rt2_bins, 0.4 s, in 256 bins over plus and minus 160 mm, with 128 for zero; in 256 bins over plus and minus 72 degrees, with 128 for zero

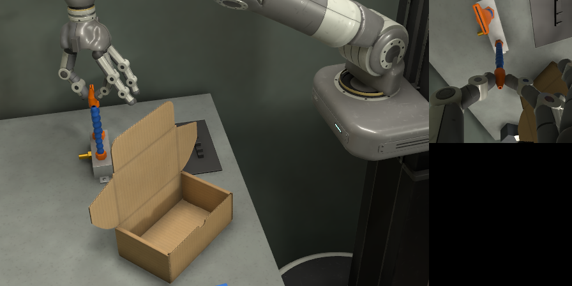R 667 -188 233, 3 14 -99, -91 41 3, 10, tips 0 -19 175, 30 95 175, 0 15 177, -30 103 174. Base. Camera 718 1133 1040, -20 -77 -60, -96 26 -2

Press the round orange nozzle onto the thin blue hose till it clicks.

0 127 128 123 127 128 128 254 128 128 128 128 128 128 128 128 128 128 128 128 128 128 128
